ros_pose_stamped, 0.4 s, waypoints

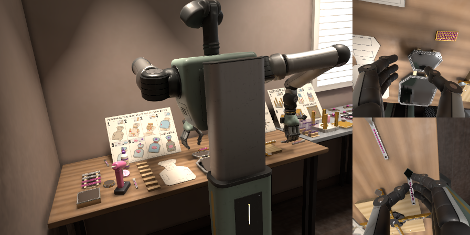R 233 -545 69, 0 -1 -100, -99 14 0, 4, tips 0 -12 144, 23 8 147, 0 10 146, -23 11 146. L 415 -21 88, 0 0 -100, 6 -100 0, 57, tips 0 38 145, 23 -37 147, 0 -36 147, -23 -37 147. Base. Camera -872 442 605, 93 -27 -25, -31 -95 -10
right_pose: {position: {x: 0.2326, y: -0.5450, z: 0.0690}, orientation: {x: 0.657, y: -0.754, z: 0.004, w: 0.003}}
right_gripper: {position: 0.0041}
right_thumb: {thumb_x: 0.0000, thumb_y: -0.0122, thumb_z: 0.1443}
right_index: {index_x: 0.0230, index_y: 0.0080, index_z: 0.1466}
right_middle: {middle_x: 0.0000, middle_y: 0.0096, middle_z: 0.1460}
right_ring: {ring_x: -0.0230, ring_y: 0.0109, ring_z: 0.1463}
left_pose: {position: {x: 0.4145, y: -0.0212, z: 0.0885}, orientation: {x: 1.000, y: 0.030, z: -0.001, w: 0.001}}
left_gripper: {position: 0.0570}
left_thumb: {thumb_x: 0.0000, thumb_y: 0.0383, thumb_z: 0.1449}
left_index: {index_x: 0.0230, index_y: -0.0370, index_z: 0.1468}
left_middle: {middle_x: 0.0000, middle_y: -0.0364, middle_z: 0.1470}
left_ring: {ring_x: -0.0230, ring_y: -0.0368, ring_z: 0.1469}
base: {forward: 0.0000, left: 0.0000, turn_left: 0.000}

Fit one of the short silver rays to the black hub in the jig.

right_pose: {position: {x: 0.2699, y: -0.4623, z: 0.0679}, orientation: {x: 0.469, y: -0.883, z: -0.002, w: 0.002}}
right_gripper: {position: 0.0000}
right_thumb: {thumb_x: 0.0000, thumb_y: 0.0126, thumb_z: 0.1304}
right_index: {index_x: 0.0230, index_y: -0.0068, index_z: 0.1399}
right_middle: {middle_x: 0.0000, middle_y: -0.0030, middle_z: 0.1405}
right_ring: {ring_x: -0.0230, ring_y: -0.0027, ring_z: 0.1405}
left_pose: {position: {x: 0.4143, y: -0.0213, z: 0.0885}, orientation: {x: 1.000, y: 0.030, z: -0.001, w: 0.001}}
left_gripper: {position: 0.0575}
left_thumb: {thumb_x: 0.0000, thumb_y: 0.0380, thumb_z: 0.1449}
left_index: {index_x: 0.0230, index_y: -0.0367, index_z: 0.1469}
left_middle: {middle_x: 0.0000, middle_y: -0.0367, middle_z: 0.1470}
left_ring: {ring_x: -0.0230, ring_y: -0.0365, ring_z: 0.1469}
